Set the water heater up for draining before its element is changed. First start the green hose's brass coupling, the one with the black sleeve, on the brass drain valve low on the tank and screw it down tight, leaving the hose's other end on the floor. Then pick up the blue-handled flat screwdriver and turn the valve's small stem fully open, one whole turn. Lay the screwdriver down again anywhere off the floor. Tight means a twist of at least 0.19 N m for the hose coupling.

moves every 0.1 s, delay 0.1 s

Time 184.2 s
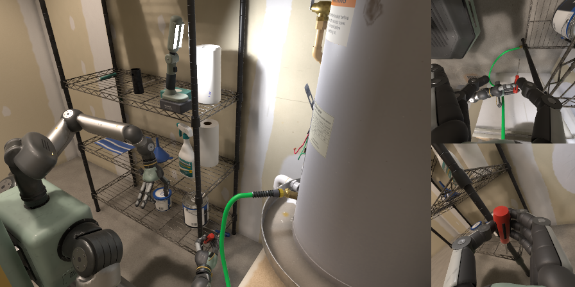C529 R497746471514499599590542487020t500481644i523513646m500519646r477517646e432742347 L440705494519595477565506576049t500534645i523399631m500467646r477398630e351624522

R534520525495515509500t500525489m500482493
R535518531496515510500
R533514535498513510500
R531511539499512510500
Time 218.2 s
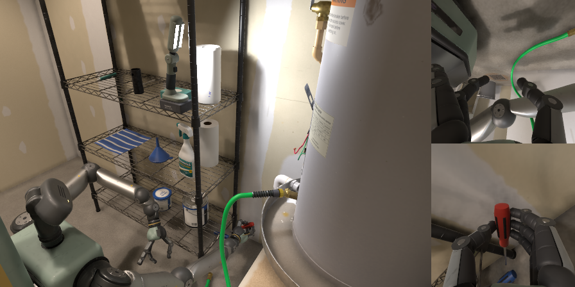C529 R548806551552522583551569449020t500481643i523519646m500518646r477517647e466764435 L437782475524575439587510547050t500535645i523399631m500467646r477397629e348699533

hold
R499498500500500499500
hold
hold
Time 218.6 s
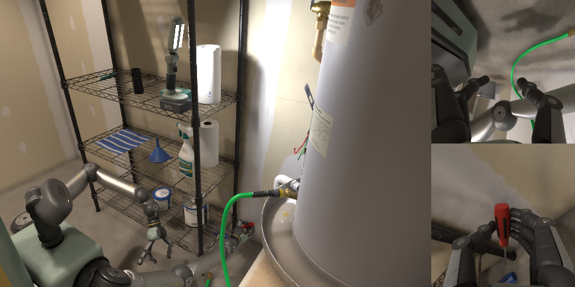C529 R548806552552522583552569449020t500481643i523519646m500518646r477517647e466762436 L437782475524575439587510547050t500535645i523399631m500467646r477397629e348699533

hold
R500498499
hold
R500498498
Rt500525488i500482493m500483493
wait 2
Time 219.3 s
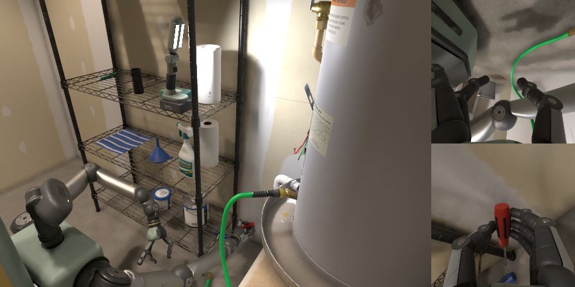C529 R548806551552522583552569449020t500481643i523519646m500518646r477517647e466762436 L437782475524575439587510547050t500535645i523399631m500467646r477397629e348699533

R495500503499499500500
R491502505
R488503506499498500500
R489503506498498500500
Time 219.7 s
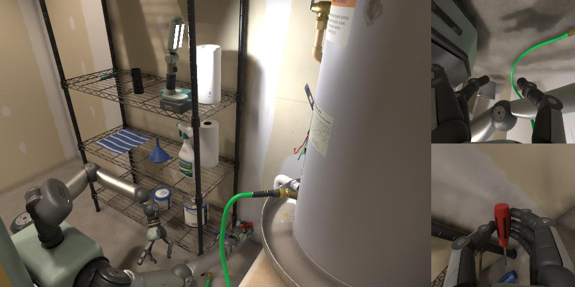C529 R546807553551523583552568449020t500481643i523519646m500518646r477517647e465762437 L437782475524575439587510547050t500535645i523399631m500467646r477397629e348699533

R489503507498498500500
R489503507498498500500
R489504506498498501500
R490503505498497501500
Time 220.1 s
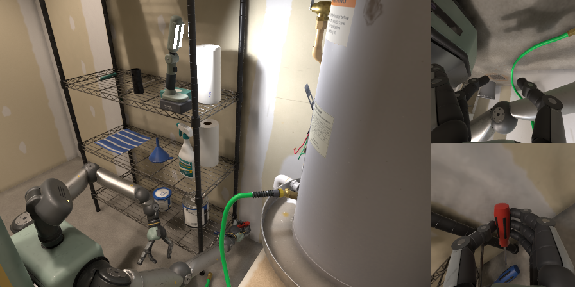C529 R542809556548525584554567449020t500481643i523519646m500518646r477517647e464761439 L437782475524575439587510547050t500535645i523399631m500467646r477397629e348699533

R494502501497496501500
R500500497496496501500
R504498495496495502500
R505497494496494503500
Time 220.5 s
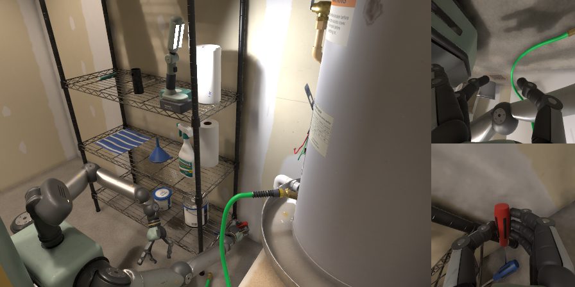C529 R540811556543530585555566448020t500481643i523519646m500518646r477517647e465760439 L437782475524575439587510547050t500535645i523399631m500467646r477397629e348699533

R504497495
hold
hold
hold
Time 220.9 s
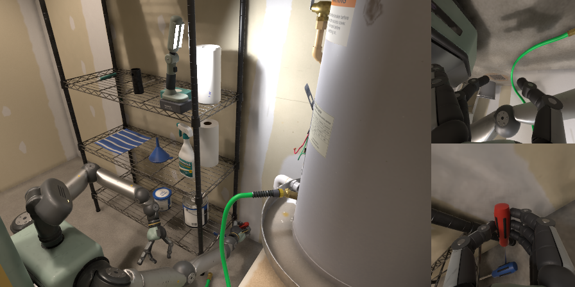C529 R541810555539534586556565449020t500481643i523519646m500518646r477517647e468758438 L437782475524575439587510547050t500535645i523399631m500467646r477397629e348699533

R498500499502502501500t500525489r500482492
R496503498503504503500
R495505498504504505500
R496504498504504505500
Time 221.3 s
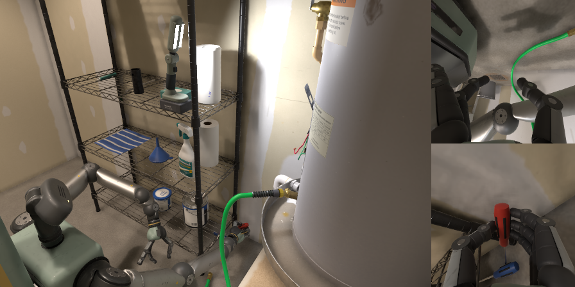C529 R540812555541533585552569449020t500481644i523519646m500518646r477517646e467760437 L437782475524575439587510547050t500535645i523399631m500467646r477397629e348699533

R496505498504504505500
R495507498503504506500
R495506499502504506500
R495506499502504506500
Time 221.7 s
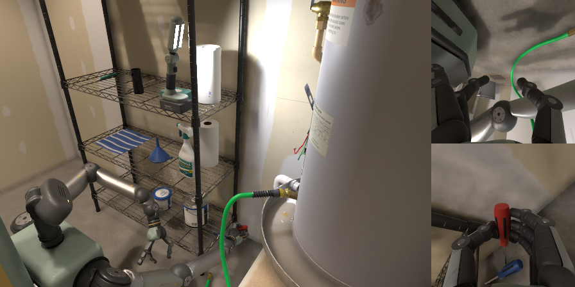C529 R539815554543532585543575450020t500480644i523519646m500518646r477517646e464762438 L437782475524575439587510547050t500535645i523399631m500467646r477397629e348699533

R495507499502504506500
R495507499502503507500
R494506499502503507500
R493505498502503506500
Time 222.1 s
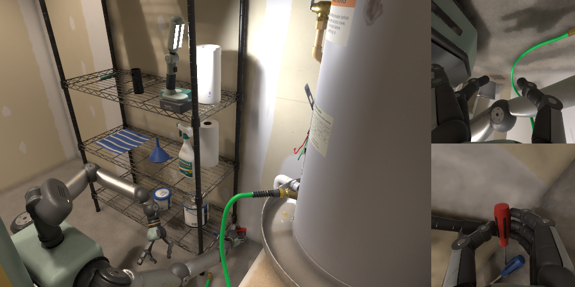C529 R537819554544533583532581450020t500480644i523519646m500518646r477517646e462762439 L437782475524575439587510547050t500535645i523399631m500467646r477397629e348699533

R491506496502502505500
R492504492501500504500
R492502490500498503500
R493500488499497502500
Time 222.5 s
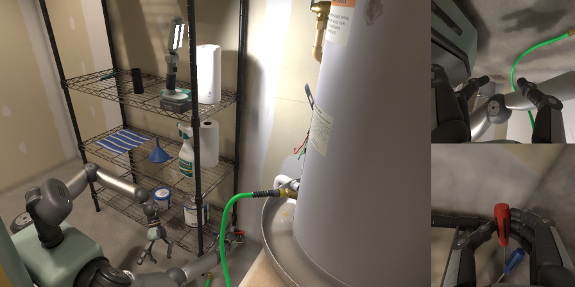C529 R533821552543535583525584451020t500480644i523519646m500518646r477517646e459767436 L437782475524575439587510547050t500535645i523399631m500467646r477397629e348699533

R493499486499497501500
R493499487499497501500
R495499492
hold
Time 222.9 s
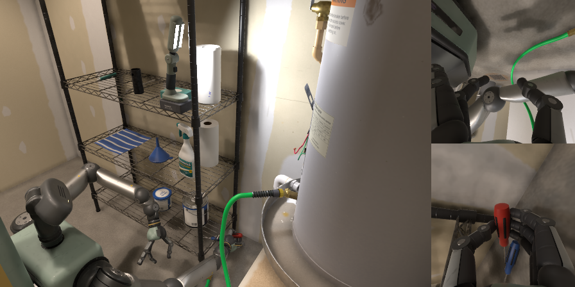C529 R530822547539537584525583451020t500480644i523519646m500518646r477517646e456774429 L437782475524575439587510547050t500535645i523399631m500467646r477397629e348699533

hold
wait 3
R500499500
R500499501
hold
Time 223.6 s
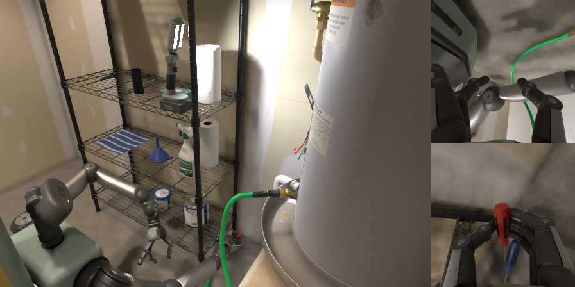C529 R530822547539537584526584451020t500480644i523519646m500518646r477517646e456775428 L437782475524575439587510547050t500535645i523399631m500467646r477397629e348699533

hold
hold
R503495495498497498500
R507492490495493496500
R510491488494492496500
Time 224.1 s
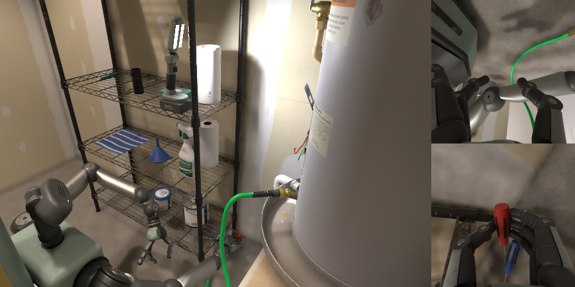C529 R531821546538538584527583451020t500480644i523519646m500518646r477517646e456775428 L437782475524575439587510547050t500535645i523399631m500467646r477397629e348699533

R509492489494492496500
R508492489494492496500
R508491489494493496500
R509491489495493496500
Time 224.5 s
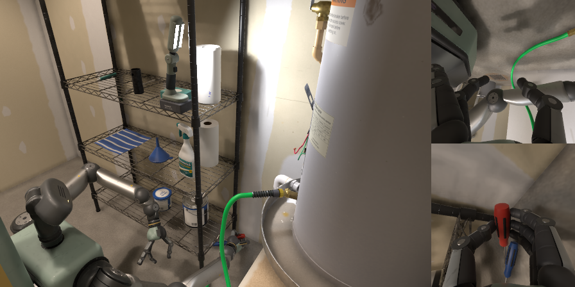C529 R534819541530544585538576447020t500480644i523519646m500518646r477516646e463773424 L437782475524575439587510547050t500535645i523399631m500467646r477397629e348699533

R508491490495493496500
R505494493496495497500
Rt500524490i500481492
hold
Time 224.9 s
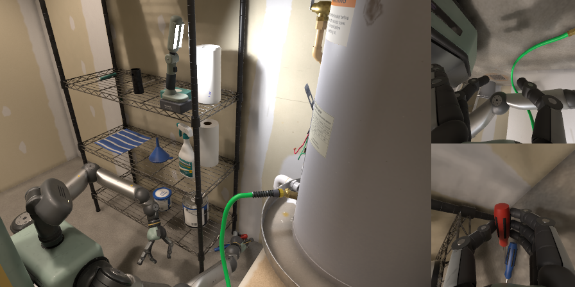C529 R538816537525548584547570446020t500480644i523519646m500518646r477516646e468771421 L437782475524575439587510547050t500535645i523399631m500467646r477397629e348699533

hold
R505495499500500498500
R509493498500501495500
R509492493500501494500
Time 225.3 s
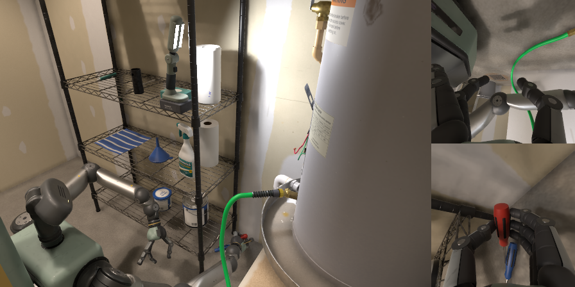C529 R538816537525548584548569446020t500480644i523518646m500518646r477516646e468771421 L437782475524575439587510547050t500535645i523399631m500467646r477397629e348699533

R505493489501501495500
R503493487501501495500
R501494487501502495500
R501494486500502495500
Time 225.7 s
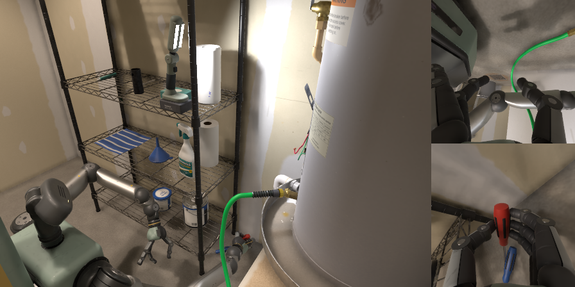C529 R541813533530545584552566445020t500480644i523518646m500517646r477516646e467774417 L437782475524575439587510547050t500535645i523399631m500467646r477397629e348699533

R500494486500501496500
R500494486501501496500
R499495487501501495500
R499495487501501495500t500525489i500482493r500484494
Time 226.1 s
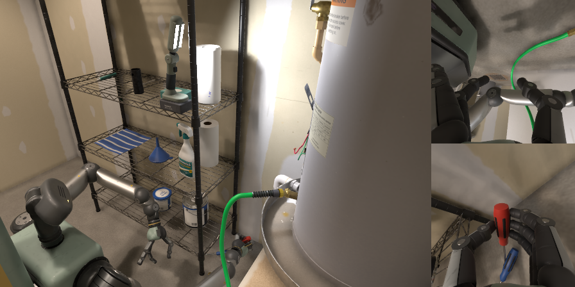C529 R541811527535543583555563445020t500480644i523518646m500517646r477516646e464778410 L437782475524575439587510547050t500535645i523399631m500467646r477397629e348699533

R499495487500501496500
R500496491
R500497497500500499500
hold
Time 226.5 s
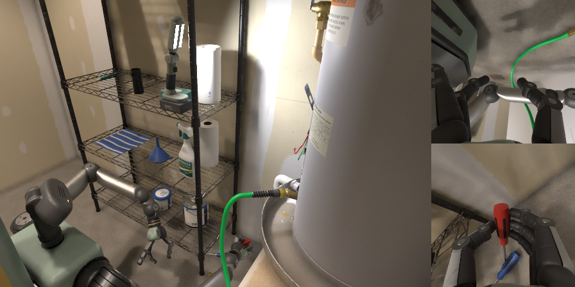C529 R541810522539541583557560444020t500480644i523518646m500517646r477516646e462781405 L437782475524575439587510547050t500535645i523399631m500467646r477397629e348699533

hold
R495498503499498500500
R491498505498497501500
R492497501498498501500
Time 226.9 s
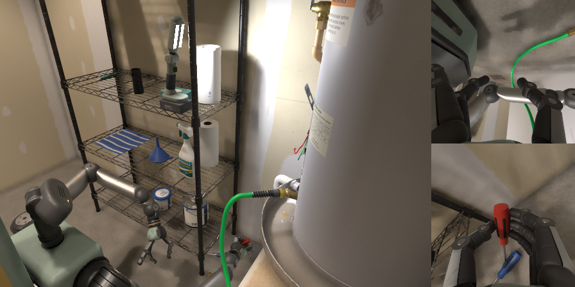C529 R540810523537541583558559444020t500480644i523518646m500517646r477516646e462781405 L437782475524575439587510547050t500535645i523399631m500467646r477397629e348699533

R493498494498498501500
R495499488
R497498487
R498499487
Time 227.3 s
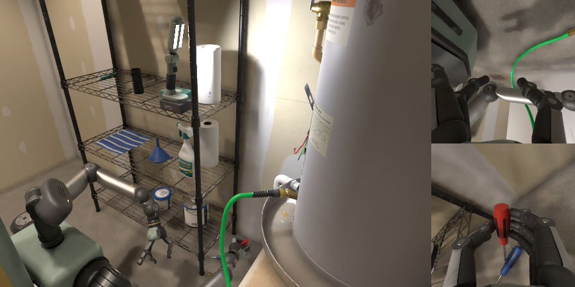C529 R537809520535543583558559444020t500480644i523518646m500517646r477515646e462782403 L437782475524575439587510547050t500535645i523399631m500467646r477397629e348699533

R499499486499499500500
R499499486
R500498488
R500498492
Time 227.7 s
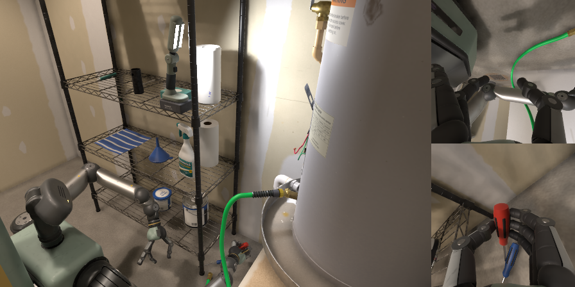C529 R537809514534544583559559444020t500480644i523518646m500517646r477515646e461783398 L437782475524575439587510547050t500535645i523399631m500467646r477397629e348699533

R500499497e504498496
Re504498498
hold
hold
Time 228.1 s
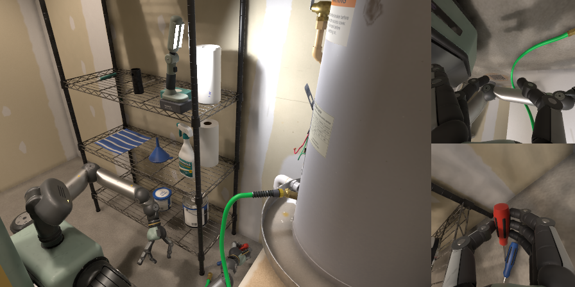C529 R537809513534544583559559444020t500480644i523518646m500517646r477515646e461783396 L437782475524575439587510547050t500535645i523399631m500467646r477397629e348699533

R504498504
R508498507
R510498505
R509498501
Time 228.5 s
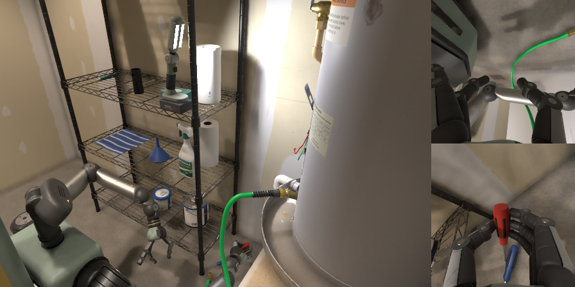C529 R539809515534544583559559444020t500480644i523518646m500517646r477515646e463782398 L437782475524575439587510547050t500535645i523399631m500467646r477397629e348699533

R507498494501501499500
R504498489
R503498486501501499500
R503498486502502498500
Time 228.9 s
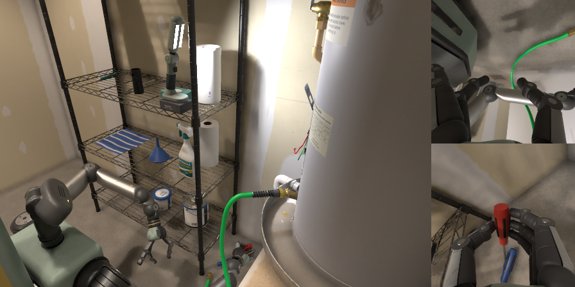C529 R542809512535543583559559444020t500480644i523518646m500517646r477515646e464782398 L437782475524575439587510547050t500535645i523399631m500467646r477397629e348699533

R503498486502502498500
R501498486
R501498485501502499500
R501498486502502498500
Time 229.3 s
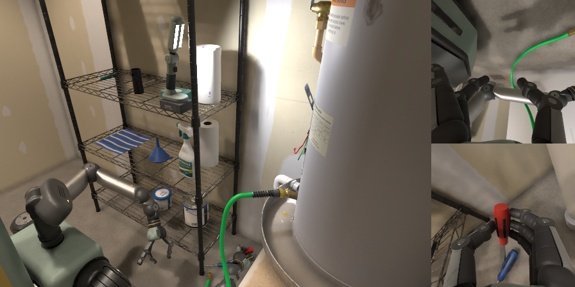C529 R543809506538541583558559444020t500480644i523518646m500517646r477515646e462784393 L437782475524575439587510547050t500535645i523399631m500467646r477397629e348699533

R500498487502502498500
R500498487
R499498491501501499500
hold
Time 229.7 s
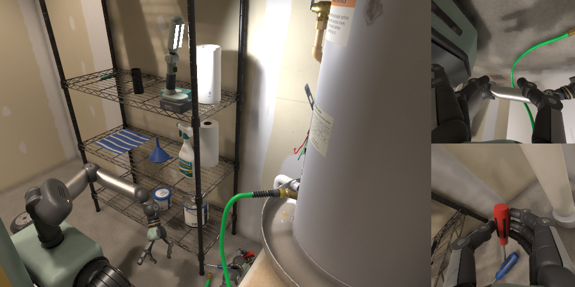C529 R543809500541538583558559444020t500480644i523518646m500517646r477515646e459785388 L437782475524575439587510547050t500535645i523399631m500467646r477397629e348699533

hold
hold
R496479501500499498500
R491461500500499495500e500500492
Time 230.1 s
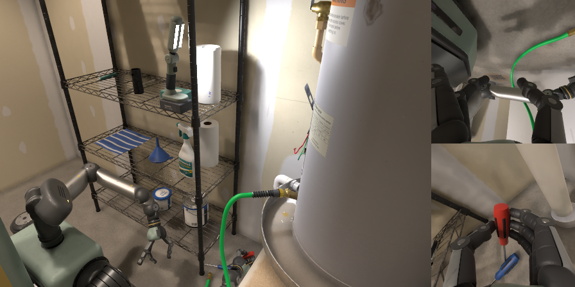C529 R543808500542537583558559444020t500480644i523518646m500517646r477515646e458786387 L437782475524575439587510547050t500535645i523399631m500467646r477397629e348699533

R478459494501500489500e489505481
R465470488502499485500
R459478483503496484500
R458482478504494484500
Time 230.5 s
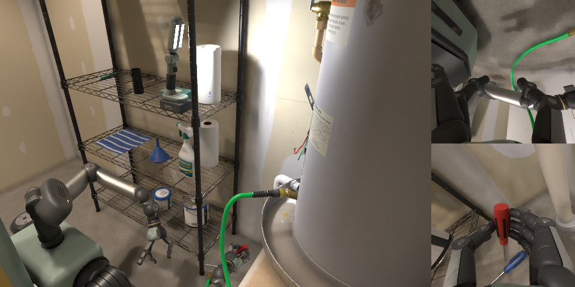C529 R532792497546528584569549446020t500480644i523518646m500517646r477515646e453788380 L437782475524575439587510547050t500535645i523399631m500467646r477397629e348699533

R460488474506491486500t500526489m500485495
R461493472506488488500
R462497471507486490500
R464499472508485491500e489488460
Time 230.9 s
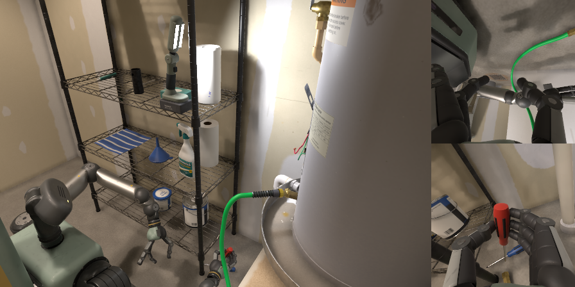C529 R514788485537513592584537460020t500480644i523518646m500517646r477515646e441789362 L437782475524575439587510547050t500535645i523399631m500467646r477397629e348699533

R465500472510485493500e492487464
R465500472511484494500 L502500500
R465499474511485495500 L511503500
R463498476512485495500 L521505499
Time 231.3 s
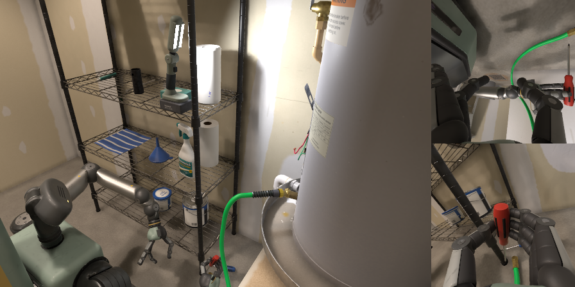C529 R498788474516497599594531485020t500480644i523518646m500517646r477515646e437783346 L438782475524575439587510547050t500535645i523399631m500467646r477397629e348700533

R461496478512486495500 L527506499
R460495480512486495500 L528506500
R461494484511487495500 L527506500
R463495487509488496500 L527506500
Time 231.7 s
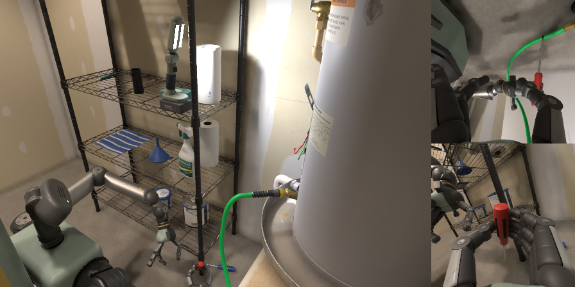C529 R481786464495479598596525510020t500480644i523518646m500517646r477515646e433779338 L450785475524575439587511547050t500535645i523399631m500467646r477397629e358702529

R472497492505491497500 L526506500
R480498495503493497500 L525506499
R490499498 L516503499
hold
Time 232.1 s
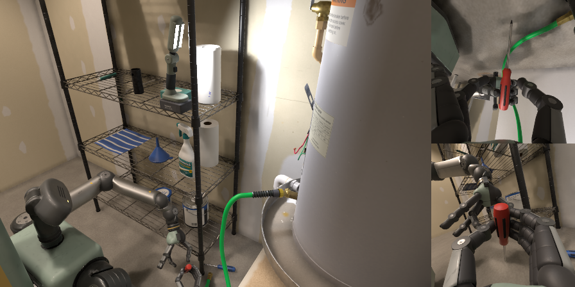C529 R470785461483473595596519523020t500480644i523518646m500517646r477515646e434776334 L461788474524575439588510547050t500535645i523399631m500467646r477397629e369704523

R499499500500499500500
hold
L500500500t500499500i500498498m500502500
L501505496t500496500m500505500
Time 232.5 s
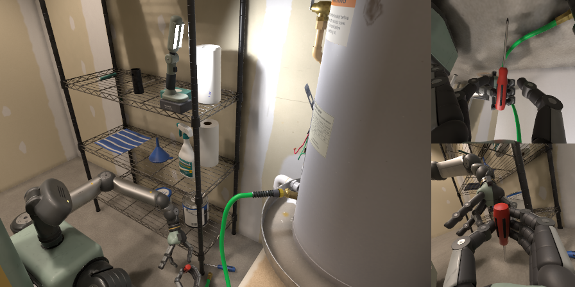C529 R469785461482473595595519524020t500480644i523518646m500517646r477515646e435776334 L461788474524575439587510547050t500535645i523399631m500467646r477397629e370705523

L503510492
L504511490t500496500m500504500
R500499500 L504510491m500504499
L503509492t500488498i500500499m500518495r500504503
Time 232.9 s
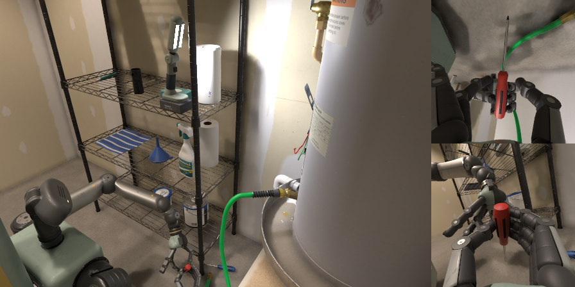C529 R469785461482473595595519524020t500480644i523518646m500517646r477515646e435776334 L463792471524575439587510547042t500531645i523400632m500472646r477397629e372707521

L502507494t500498500i500497498m500501500r500501500
Lt500493499i500498498m500509499r500501501
L500500499t500503501i500496496m500491503r500497498
Li500496496
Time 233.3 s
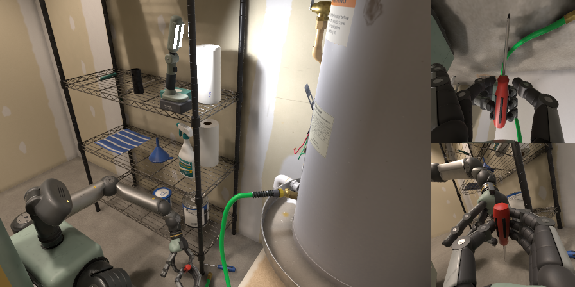C529 R469785461482473595595519524020t500480644i523518646m500517646r477515646e435776334 L463795469524575439587510547028t500525644i523401632m500480645r477399630e374709520

L500499500i500496496m500492502
Lt500499500i500496496m500502500
L501498499t500495500m500506499
L501497499
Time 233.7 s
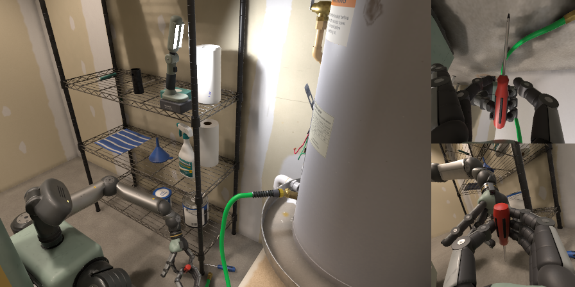C529 R469785461482473595595519524020t500480644i523518646m500517646r477515646e435776334 L464795469524575439587510547035t500527645i523402633m500474647r477397629e374709520

Lm500505500
L500498500t500496500m500504500
Lt500496500m500499500
Lt500496500m500499500
Lt500496499i500496496m500509498
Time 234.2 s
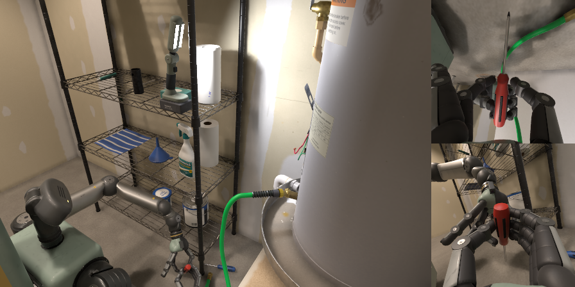C529 R469785461482473595595519523020t500480644i523518646m500517646r477515646e435776334 L464794469524575439587510547026t500522645i523402633m500478647r477397629e374709520

Lt500485494i500498499m500527489r500503503
Lt500475488i500501501m500541478r500506505
Lt500471485i500505504m500543474r500508506
Lt500471485i500507505m500543474r500507505
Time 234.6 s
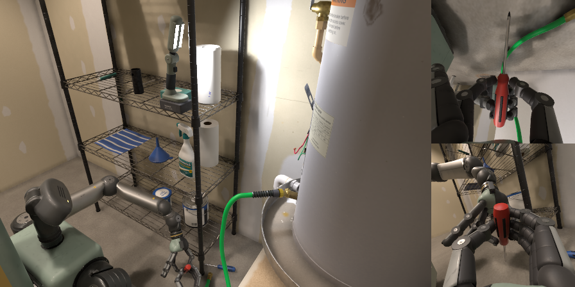C529 R469785461482473595595519523020t500480644i523518646m500517646r477516646e435776334 L464794469524575439587510547020t500520644i523402633m500482646r477401632e374709520

Lt500471485i500507505r500506505
Li500505503r500507504
Li500506504r500507504
Li500507504r500507504
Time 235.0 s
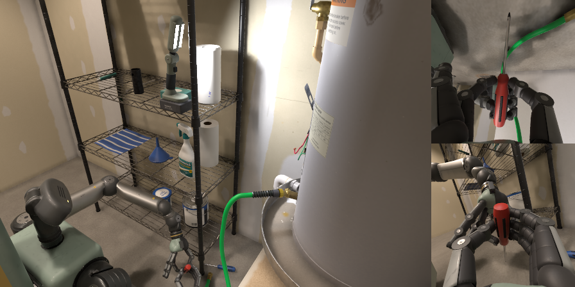C529 R469785461482473595595519523020t500480644i523518646m500517646r477516646e435776334 L464794469524575439587510547019t500519644i523410639m500482646r477410639e374709520

Li500506504r500507504
Lr500507504
Li500503502r500507504
Li500501500r500506503
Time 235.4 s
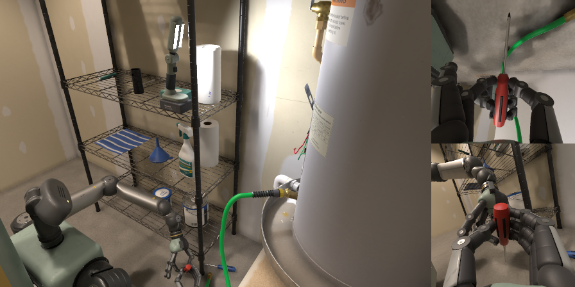C529 R469785461482473595595519523020t500480644i523518646m500517646r477516646e435776334 L464794469524575439587510547019t500519644i523416643m500482646r477418643e374709520

Lt500477489i500500499m500536480r500503501
Lt500491497i500499499m500515495r500499499
Lt500501500m500500501r500496498
Li500500501m500499500
Lt500501500i500500501
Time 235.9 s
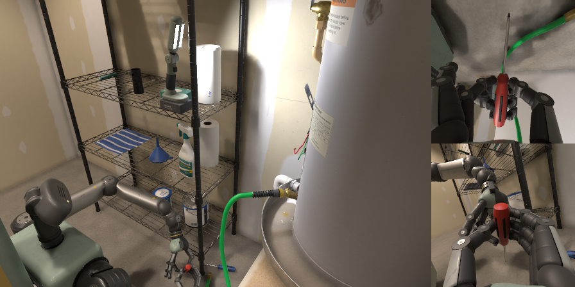C529 R469785461482473595595519523020t500480644i523518646m500517646r477516646e435776334 L464794469524575439587510547021t500519644i523416642m500480647r477420644e374709520

Lt500501500m500501499
Lt500502500i500501500m500500499
Lt500502500
Lt500502500m500500499
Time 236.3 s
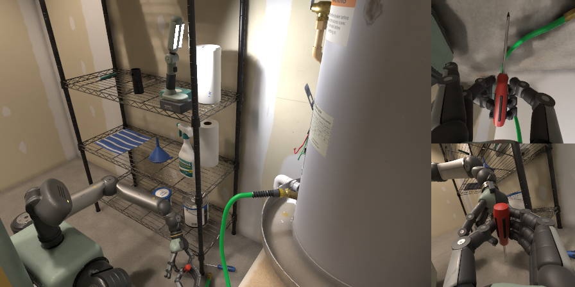C529 R469785461482473595595519523020t500480644i523518646m500517646r477516646e435776334 L464794469524575439587510547025t500521644i523416643m500478647r477418643e374709520

L500500498i500499499
L500501497t500500499i500499499
Lt500499500i500499499
Li500498499
